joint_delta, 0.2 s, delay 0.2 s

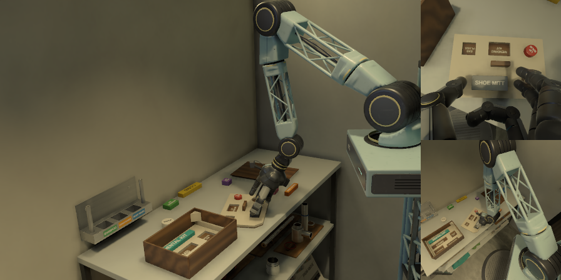R joints 37 54 -2 138 -24 -41 81, 488 -259 57, 48 -8 -87, -12 -99 2, 101, tips 0 -64 175, 30 61 178, 0 61 178, -30 -25 119. Torso joints 680. Camera 395 1313 838, 16 -94 -31, -99 -14 -6

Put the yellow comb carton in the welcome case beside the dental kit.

R500500500500500500500481t500512502i500491501m500491501r500500501
